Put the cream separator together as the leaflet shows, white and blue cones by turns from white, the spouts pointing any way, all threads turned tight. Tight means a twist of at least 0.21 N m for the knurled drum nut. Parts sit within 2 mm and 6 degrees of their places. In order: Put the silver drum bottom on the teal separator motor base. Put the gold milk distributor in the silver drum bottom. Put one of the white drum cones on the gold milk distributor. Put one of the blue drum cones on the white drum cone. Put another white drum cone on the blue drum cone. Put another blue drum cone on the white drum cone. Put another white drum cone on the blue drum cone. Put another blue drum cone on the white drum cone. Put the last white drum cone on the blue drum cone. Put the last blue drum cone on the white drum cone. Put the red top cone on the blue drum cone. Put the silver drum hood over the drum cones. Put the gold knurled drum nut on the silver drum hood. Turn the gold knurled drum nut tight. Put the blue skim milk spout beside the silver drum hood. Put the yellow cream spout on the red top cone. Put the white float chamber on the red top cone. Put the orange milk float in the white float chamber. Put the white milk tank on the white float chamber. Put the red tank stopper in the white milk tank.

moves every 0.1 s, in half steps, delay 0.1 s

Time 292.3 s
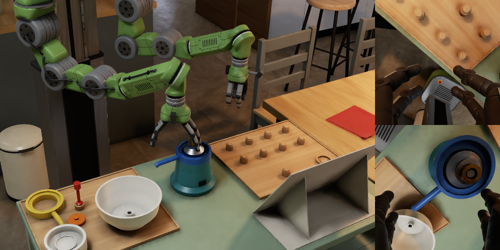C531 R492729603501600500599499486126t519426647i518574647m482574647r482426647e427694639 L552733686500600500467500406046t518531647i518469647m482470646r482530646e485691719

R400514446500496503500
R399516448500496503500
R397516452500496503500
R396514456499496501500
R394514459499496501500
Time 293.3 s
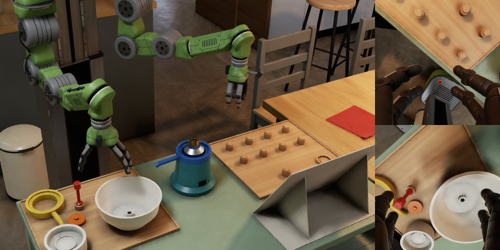C531 R434737579501600500600499495126t519426647i518574647m482574647r482426647e395700641 L552732686500600500467500405046t518531647i518469647m482470646r482530646e485691719

R387514484501496501500e457514515
R388516486500496503500e460518514
R389516491500496503500
R395520493
R412536495499498501500
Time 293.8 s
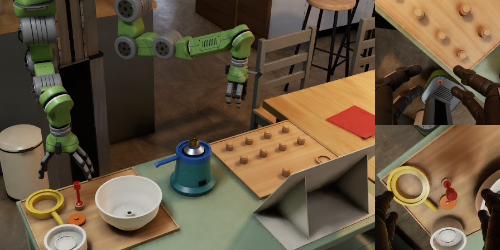C531 R408741576501600500600499498126t519426647i518574647m482574647r482426647e384704646 L552732686500600500467500406046t518531647i518469647m482470646r482530646e485691719

R433554499499498501500
R453574501500498503500e488540513 Le501498499
R466586501e491542513 Le501496499
R479576502
R489554500
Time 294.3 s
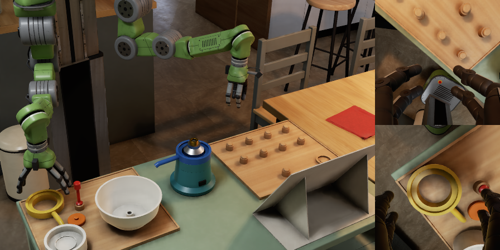C531 R393759576500600501600500499126t519426647i518574647m482574647r482426647e381714650 L552732686500600500467500405046t518531647i518469647m482470646r482530646e485691719

R496530502
hold
hold
hold
hold
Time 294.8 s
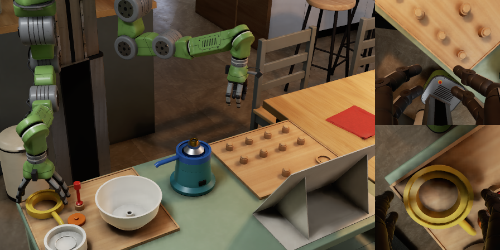C531 R392764576500600500600500499126t519426647i518574647m482574647r482426647e381716650 L552733686500600500467500406046t518531647i518469647m482470646r482530646e485691719

hold
R500518500t500505500i500495500m500494500r500505500
R501534501t500511500i500489500m500489500r500511500
R500530503t500511500i500489500m500490500r500511500
R499516501499498499500t500502500i500495501m500496501r500505501
Rt500507502i500487503m500488503r500513503
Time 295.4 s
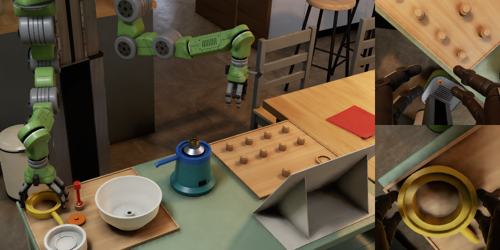C531 R393770576500600500600500500111t519437647i518564647m482563647r482436647e381719651 L552733686500600500467500406046t518531647i518469647m482470646r482530646e485691719

R499502501500500500500t500515503i500475504m500476504r500525504
Rt500516502i500473503m500474502r500527503
Rr500527502
hold
Rm500476502
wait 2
R499478501
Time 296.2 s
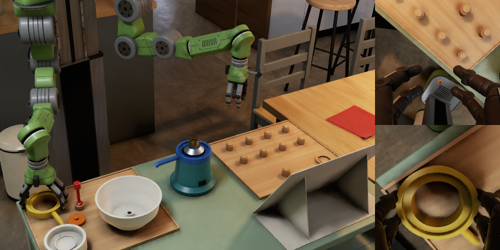C531 R393770576500600500600500500108t519438648i518562648m482561649r482438648e381719651 L552733686500600500467500406046t518531647i518469647m482470646r482530646e485691719

R501452501
R511426500
R520410496
R528400493
R538402491
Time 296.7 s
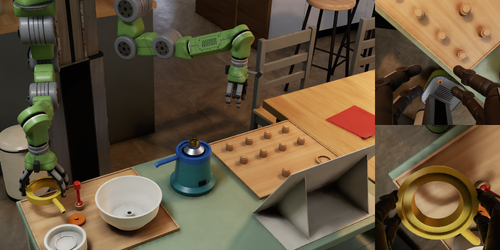C531 R398748574500600500600500500108t519438648i518562648m482561649r482438648e382710647 L552732686500600500467500405046t518531647i518469647m482470646r482530646e485691719

R555422488
R570446486
R587466488
R600476489
R606482491
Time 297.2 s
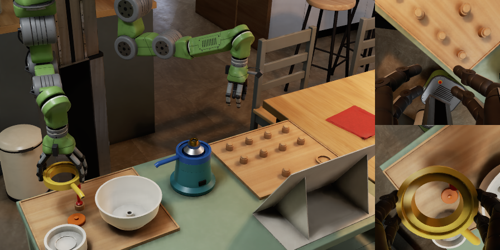C531 R417737571499600500600501500108t519438648i518562648m482561649r482438648e390700638 L552732686500600500467500406046t518531647i518469647m482470646r482530646e485691719

R606482497
R608482504e553478475
R608482510
R605482515
R606484521
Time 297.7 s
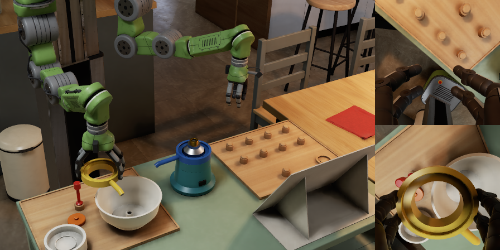C531 R447733572499600501600501500108t519438648i518562648m482561649r482438648e405695631 L552733686500600500467500406046t518531647i518469647m482470646r482530646e485690719

R603482527
R602484534
R599482540
R597480545
R594480551
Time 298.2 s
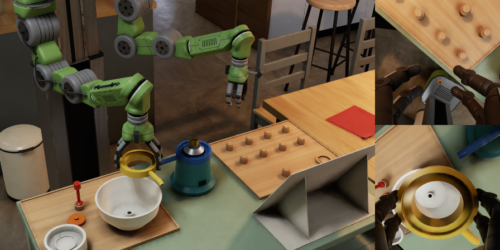C531 R475728581499600500600501500108t519438648i518562648m482561649r482438648e421690630 L552733686500600500467500406046t518531647i518469647m482470646r482530646e485690719

R589480557
R583480563
R581480569
R575480577
R570482581
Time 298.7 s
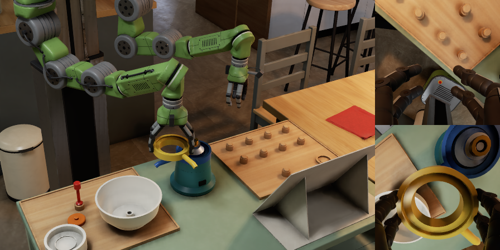C531 R499723598499600500600501500108t519438648i518562648m482561649r482438648e436686635 L552733686500600500467500406046t518531647i518469647m482470646r482530646e485690719

R560490580
R550496573
R535506557
R521512536
R508508518
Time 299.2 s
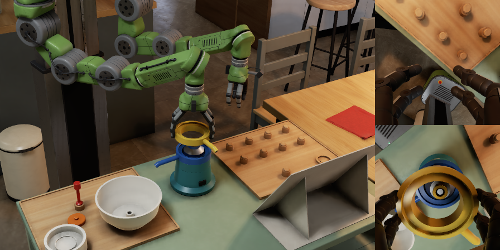C531 R512724615499600500600501500108t519438648i518562648m482561649r482438648e444686643 L552733686500600500467500406046t518531647i518469647m482470646r482530646e485690719

Re489470506
hold
Re487466502
hold
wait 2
R494498500
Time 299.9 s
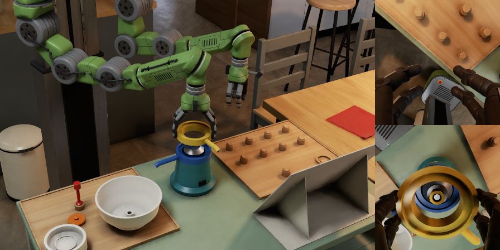C531 R512724616500600500600500500108t519438648i518562648m482561649r482438648e444687643 L552733686500600500467500405046t518531647i518469647m482470646r482530646e485690719

hold
hold
hold
R497504500
R497512500
R496524499e497514497
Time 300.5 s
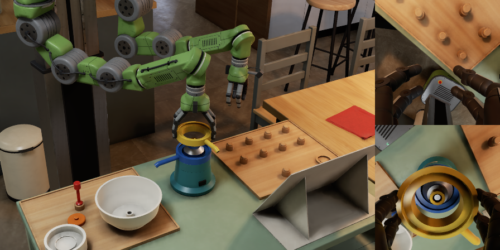C531 R512726616500600500600500500108t519438648i518562648m482561649r482438648e444688643 L552733686500600500467500406046t518531647i518469647m482470646r482530646e485690719

R496536499e494518500
R497542500
R496542502
R496532502
R496520502
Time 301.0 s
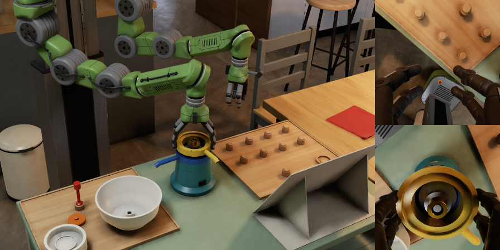C531 R512736615500600500600500500108t519438648i518562648m482561649r482438648e443694643 L552733686500600500467500406046t518531647i518469647m482470646r482530646e485690719

R497508500
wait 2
Rt499511502i500481502m500482502r500520502
Rt500504501i500494501m500494501r500507501
Rt500499500i500501500m500501500r500499500
Rt500499500i500501500m500501500r500499500
Rt500498500i500501500m500501500r500498500
Rt500498500i500502501m500502501r500498501
Rt500493500i500506501m500506501r500494501
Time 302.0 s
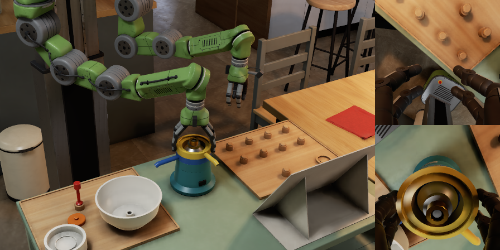C531 R512738615500600500600500500115t519435648i518565648m482564649r482434648e443695643 L552733686500600500467500406046t518531647i518469647m482470646r482530646e485690719

R496494502t500492499i500507499m500507499r500494499
R493478499i500505499m500506498r500495499
R491462495i500503499m500504498r500497499
R485460489i500502499m500503499
R475468480
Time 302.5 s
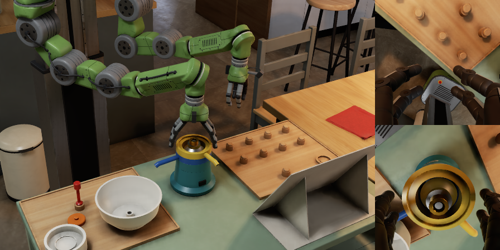C531 R511731614500600500600500500126t519427647i518573647m482573647r482427647e442692643 L552733686500600500467500406046t518531647i518469647m482470646r482530646e485690719

R454480461t499499500r500499500
R434490442
R423496430i500501500
R419500426
R416504426
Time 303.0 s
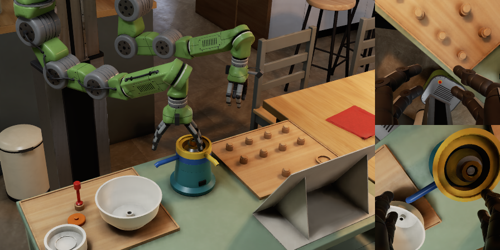C531 R492729597501600500600499500126t518426647i518574647m482574647r482426647e432692637 L552733686500600500467500406046t518531647i518469647m482470646r482530646e485690719

R416510426
R419514426
R419518426
R419520426
R419520426
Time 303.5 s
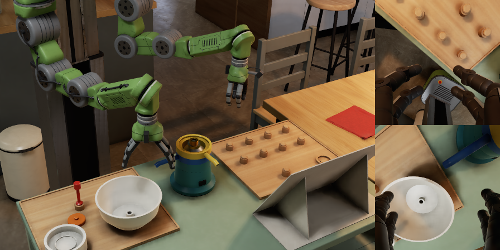C531 R473733578500600500600500500126t518426647i518574647m482574647r482426647e420696629 L552733686500600500467500405046t518531647i518469647m482470646r482530646e485690719

R420520427
R420520427
R420520427
R419518428
R418518427
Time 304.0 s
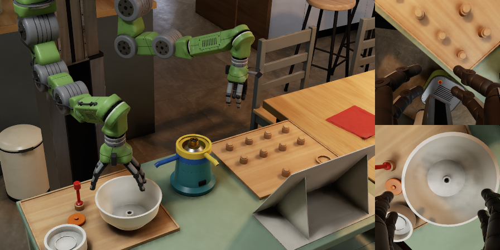C531 R451739558500600501600500500126t518426647i518574647m482574647r482426647e410699620 L552733686500600500467500406046t518531647i518469647m482470646r482530646e485690719

R420518427
R420518427
R422520428
R423528430
R428538434
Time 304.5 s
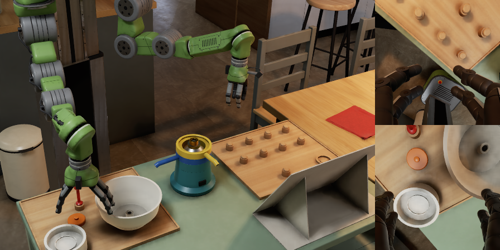C531 R430745538500600501600500500126t518426647i518574647m482574647r482426647e402698608 L552732686500600500467500406046t518531647i518469647m482470646r482530646e485690719

R441542449
R459544465
R477544481
R490540493
R497524500
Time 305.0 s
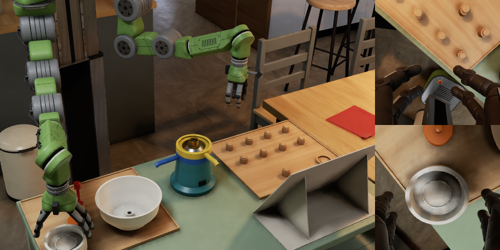C531 R420758529500600501600500500126t518426647i518574647m482574647r482426647e397699603 L552732686500600500467500406046t518531647i518469647m482470646r482530646e485690719

hold
hold
R500498503
R500502503t500503500i500497500m500498500r500503500
R500518503t500509500i500491500m500492500r500509500
R500530503t500511500i500489500m500489500r500511500
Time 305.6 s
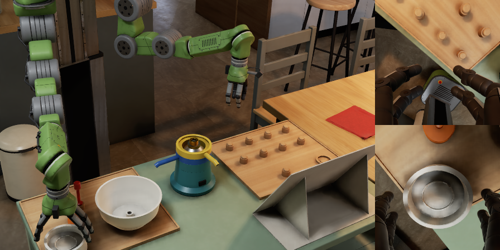C531 R420759529500600500600500500126t518428647i518572647m482572647r482428647e397700603 L552732686500600500467500406046t518531647i518469647m482470646r482530646e485690719

R500526503t500505500i500499500m500499500r500501500
R500514503t500505501i500491502m500491502r500508502
R500506503t500512502i500480503m500480503r500519503
Rt500517503i500472503m500472503r500528503
Rt500517502
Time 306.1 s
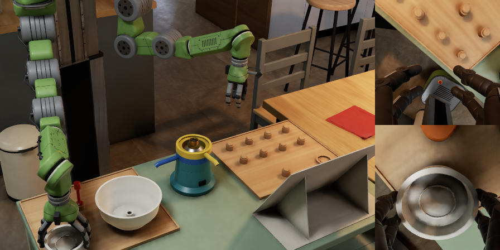C531 R420764529500600500600500500108t518437648i518561648m482562648r482438648e398701603 L552732686500600500467500406046t518531647i518469647m482470646r482530646e485690719

Ri500476502
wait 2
R499478504
R502454507
R513434512
R524424524
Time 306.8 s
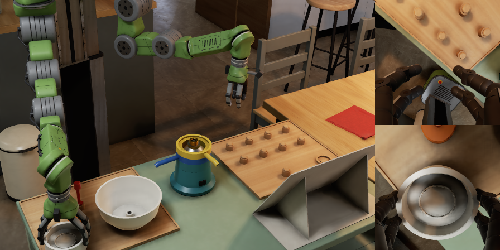C531 R421759529500600500600500500108t519437648i518561648m482562648r482438649e398700604 L552732686500600500467500406046t518531647i518469647m482470646r482530646e485690719

R537414537
R544412546
R553422552
R559436557
R566452564
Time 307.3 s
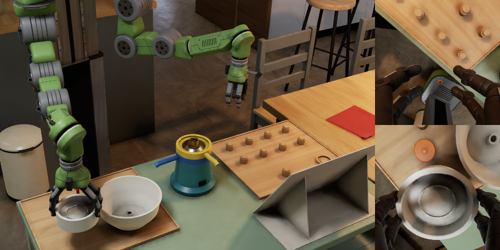C531 R432739540500600499600500500108t519437648i518561648m482562648r482438649e404696610 L552732686500600500467500405046t518531647i518469647m482470646r482530646e485690719

R572464572
R577472576
R577474576
R577474576
R577474576
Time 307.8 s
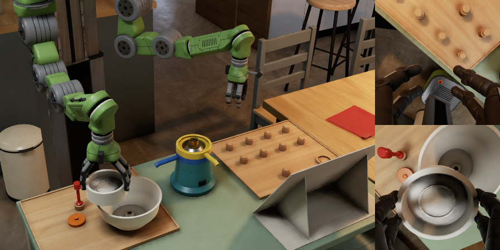C531 R452731559500600499600500500108t519437648i518561648m482562648r482438649e412694621 L552733686500600500467500406046t518531647i518469647m482470646r482530646e485690719

R575472575
R575474575
R575474575
R575474575
R573474575
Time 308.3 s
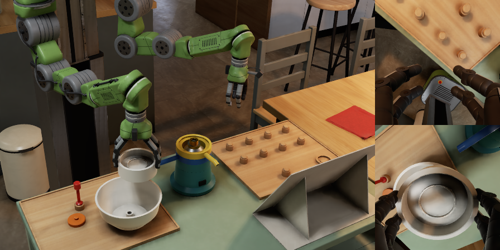C531 R473724579500600500600500500108t519437648i518561648m482562648r482438649e422689629 L552733686500600500467500406046t518531647i518469647m482470646r482530646e485690719

R573474575
R574474573
R574474573
R573478575
R573484575
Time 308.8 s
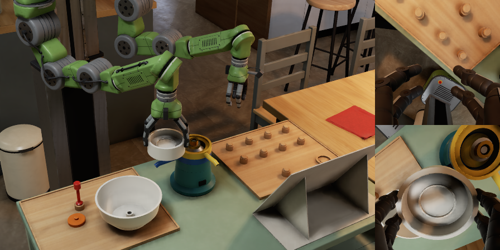C531 R494718599499600500600501500108t519437648i518561648m482562648r482438649e434682637 L552733686500600500467500406046t518531647i518469647m482470646r482530646e485690719

R568490568
R561494561
R544504546
R527512530
R509508514
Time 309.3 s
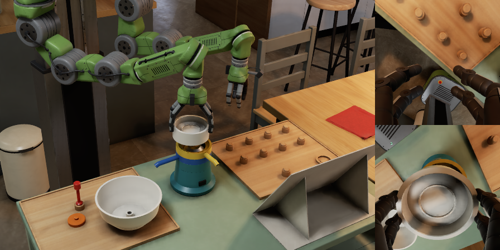C531 R512718615499600500600501500108t519437648i518561648m482562648r482438649e445682642 L552733686500600500467500406046t518531647i518469647m482470646r482530646e485690719

hold
R496498499500500497500
hold
hold
R496502502t499516502i501476502m501474502r501524502
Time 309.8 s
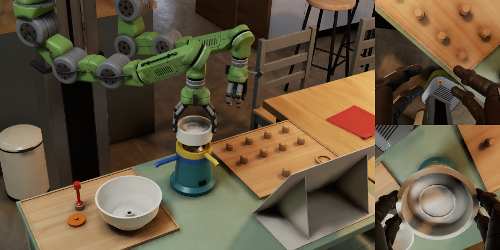C531 R512719616500600500600500500108t519437648i518561648m482562648r482438649e445684643 L552733686500600500467500406046t518531647i518469647m482470646r482530646e485690719

R496510502
R494522500e499514499
R494530500i501476502m501475502r501524502e497516500
R496528502i501476502m501475502r501524502e499514499
R496520502i501476502m501475502r501524502e499510499
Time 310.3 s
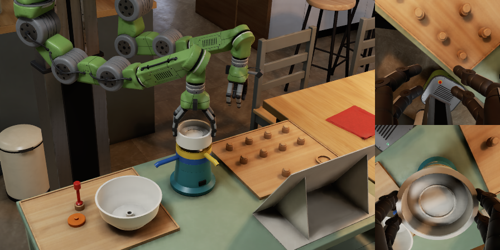C531 R512725616500600500600500500108t518437648i518561648m482562648r482438649e444687643 L552733686500600500467500406046t518531647i518469647m482470646r482530646e485690719

Ri501476502m501474502r501524502
Ri501476502m501474502r501524502
Ri501476502m501475502r501524502
R497498500i501476502m501475502r501524502
Ri501476502m501474502r501524502
Ri501476502m501475502r501524502
Rt499512502i501482502m501481502r501518502
